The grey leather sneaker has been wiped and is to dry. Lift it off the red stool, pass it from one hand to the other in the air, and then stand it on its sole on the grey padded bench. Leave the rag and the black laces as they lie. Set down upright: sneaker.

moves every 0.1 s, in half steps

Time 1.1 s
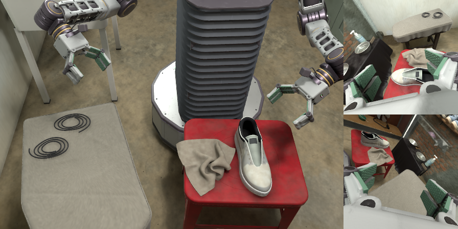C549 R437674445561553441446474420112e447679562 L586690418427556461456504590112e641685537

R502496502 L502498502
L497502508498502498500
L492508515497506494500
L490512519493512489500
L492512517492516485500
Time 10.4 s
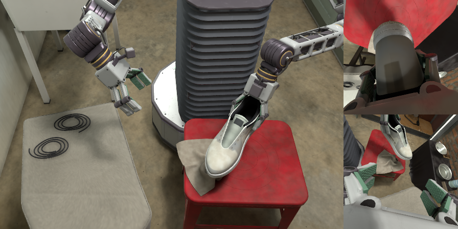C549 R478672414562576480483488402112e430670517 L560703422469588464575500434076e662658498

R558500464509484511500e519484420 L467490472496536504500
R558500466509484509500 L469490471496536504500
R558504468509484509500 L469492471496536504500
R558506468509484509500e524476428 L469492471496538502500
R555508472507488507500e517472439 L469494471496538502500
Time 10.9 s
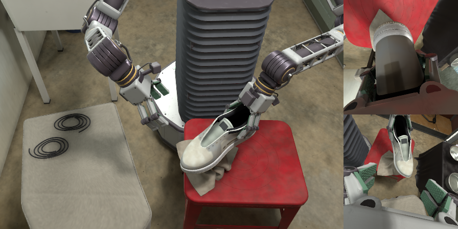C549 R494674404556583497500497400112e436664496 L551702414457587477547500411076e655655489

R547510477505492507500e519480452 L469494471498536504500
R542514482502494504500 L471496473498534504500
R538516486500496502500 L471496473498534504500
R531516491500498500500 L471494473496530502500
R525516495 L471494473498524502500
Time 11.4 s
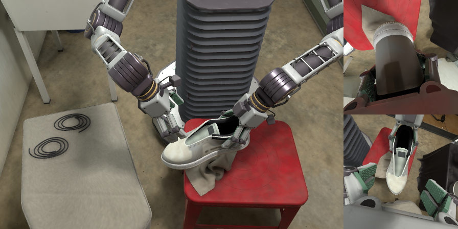C549 R504678399553585503506500400112e442662487 L542702405450586493514500401076e644652479

R520516500 L471494473498516502500
R514510501 L474494475498510502500
R506504501 L485494486
hold
hold
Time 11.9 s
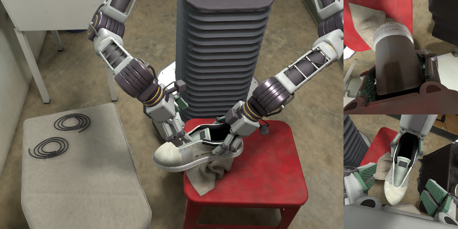C549 R507682398553584503506500400112e443663487 L537703400450586497505500400076e635651475

L502494502500500504500
hold
hold
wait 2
R504494504
hold
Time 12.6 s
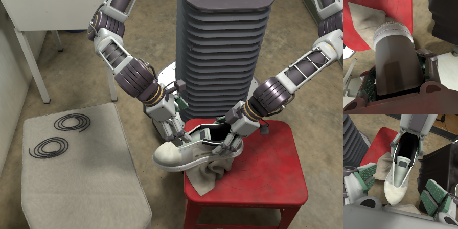C549 R507681399554584503505500400112e443663487 L537703400449586497505500400076e636651475

R502494504
L502494502500500504500
hold
hold
R504508500501500494500 L502494502
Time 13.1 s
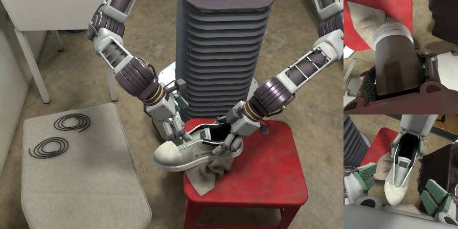C549 R508681399553584503506500400112e443663487 L537702400448586497505500400076e636651475

R506520501499500488500
R506526501500500484500
R508526501500500480500
R512532501501500474500
R516534502499500472500
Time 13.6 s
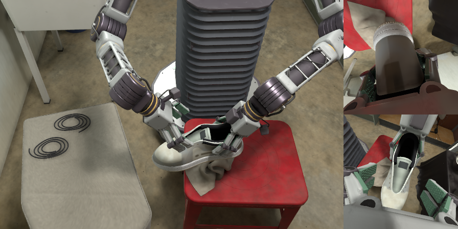C549 R509689398567574504506500400112e445667492 L537702400448586497505500400076e636651475

R524542503498500480500e529524513
R530546501499500488500
R534542504501500494500
R532536503
R526526503
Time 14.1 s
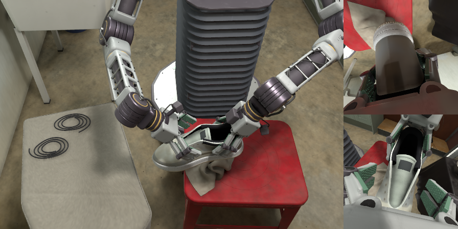C549 R517701398575566504506499400112e451672494 L537702400448586497505500400076e636651475

R520516502
R512506503
hold
hold
R500496502498500500460
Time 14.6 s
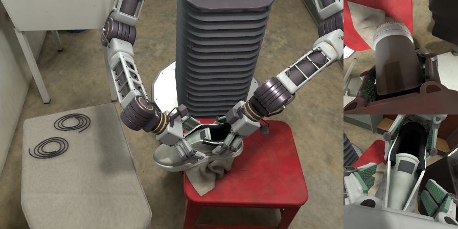C549 R519704399575566504506499400112e452673494 L537702400448586497505500400076e636651475

R502496502498500500460
R502496502500500500460
hold
hold
R500496502500500500460
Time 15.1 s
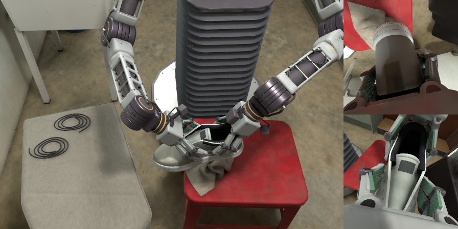C549 R520704399575566504506499400085e452673495 L537702400448586497505500400076e636651475

R500496500500500500460
R502496500500500500490
R502496500500500500490
R502496502500500500490
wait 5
L500496502500500500536
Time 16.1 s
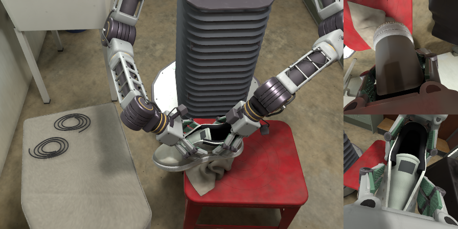C549 R519704399575566504506499400085e452672494 L537702400448586497506500400076e636651475

hold
hold
hold
hold
hold
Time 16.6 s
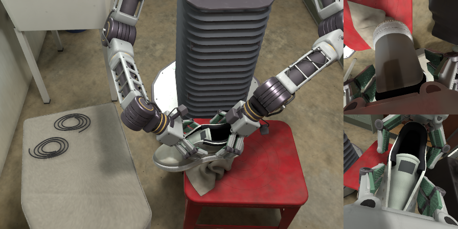C549 R520704399575566504506499400085e452673494 L537702400448586497506500400112e636651475

R492494501 L508488503
R478492500 L518472502
R460490500 L528454503
R446488498e484494502 L534442504
R432488499500508502500e477494510 L538434504
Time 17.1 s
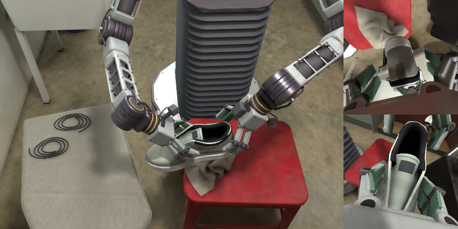C549 R512703398575566504506499400085e449672495 L542694401448586497506500400112e641649475

R422484496500518504500e467496523 L542430502
R420482495500526504500 L540434504
R424486498499532506500 L534442504
R428488498501536506500 L526454503e517478496
R430488499501538506500 L522464502
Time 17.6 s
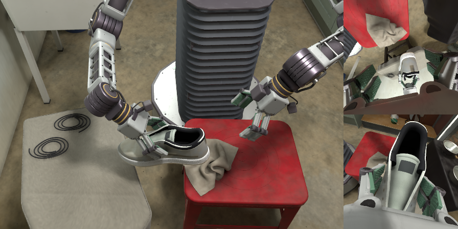C549 R490700397571569485480499402085e438671506 L551678401449586497506500400112e649643476

R432488497502538504500 L514476501
R430488497504536504500e482500534
R430490499504536504500
R432492499503536506500
R432494499503536506500 L502496502
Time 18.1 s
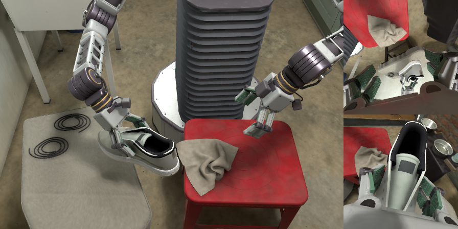C549 R471699396558573464447500415085e432671517 L553676401449586497506500400112e650642476

R430492499504538504500e489500527
R430496499504538504500e493502523
R432500499504536504500e494500519
R432504501504536504500e494500517
R432512501506538505500e498502516
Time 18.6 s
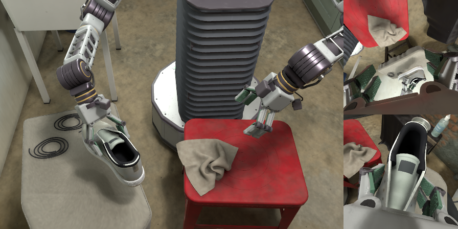C549 R452700395539577449421500439085e429670524 L553675401448586497506500400112e650642476

R436524501506538505500
R442536500506536503500
R454556501504530502500 L502498502
R470570501502520502500
R486574502502510502500e524516499
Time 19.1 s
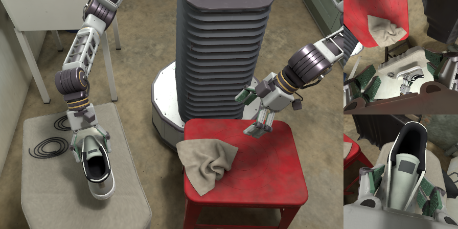C549 R437713394521580443406500465085e431673528 L553676401449586497506500400112e650642476

R496564504
R502550504
R502536502
R504526502500500500500
R502518502
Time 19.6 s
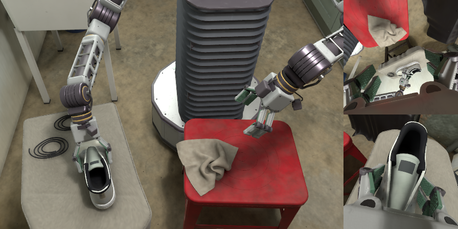C549 R437728394520580444406500466085e435675528 L553676401449586497506500400112e650642476

R502514502
R502512502
R502516502
hold
hold
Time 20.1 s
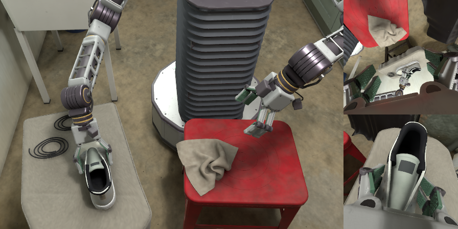C549 R437729394520580443406500466085e435675527 L553675401448586497506500400112e650642476

hold
hold
hold
L498498500
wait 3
R502508502500500500527
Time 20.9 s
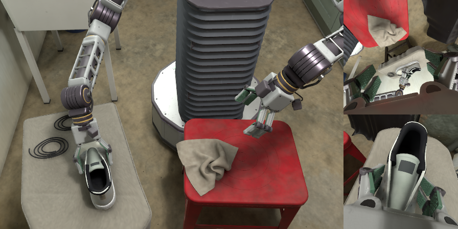C549 R437729394520580444406500467085e435675527 L553676401448586497506500400112e650642475

R502500502
R502494502
R502488504
R499478514
R493462523e492498521
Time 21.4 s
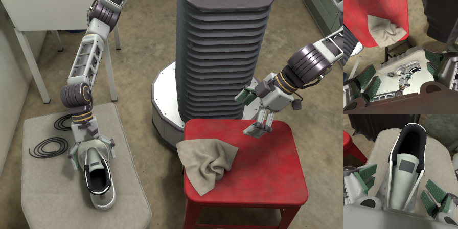C549 R436727396520580443406500467112e434675528 L553676401449586497506500400112e650642476

R488446535e485494531
R488436541e480488534
R485424543
R485420543
R488426537
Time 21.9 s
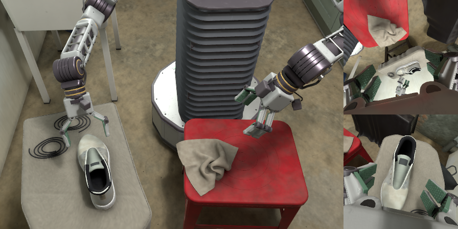C549 R432709407520580443406500467112e429671539 L553676401449586497506500400112e650642476

R491436531
R493450523
R496462518e495496506
R499478510
hold
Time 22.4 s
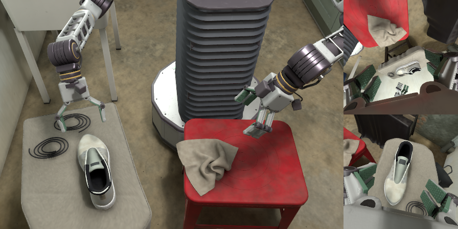C549 R431699411520580444406500467112e426669544 L553676401449586497506500400112e650642475

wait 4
R500496502
hold
hold
R502496502
hold
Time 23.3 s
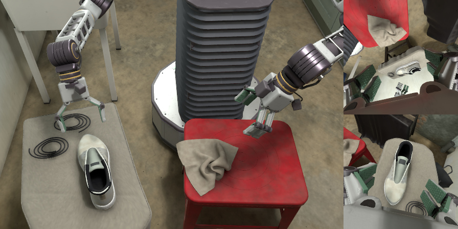C549 R430699411520580444406500466112e426669544 L553676401449586497506500400112e650642475

hold
hold
hold
hold
hold
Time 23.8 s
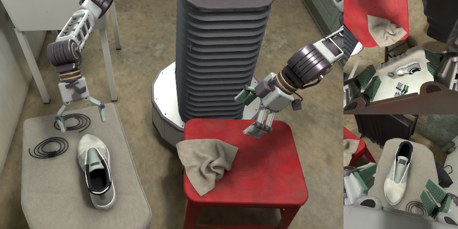C549 R431699411520580444406500466112e426669544 L553676401449586497506500400112e650642476

done
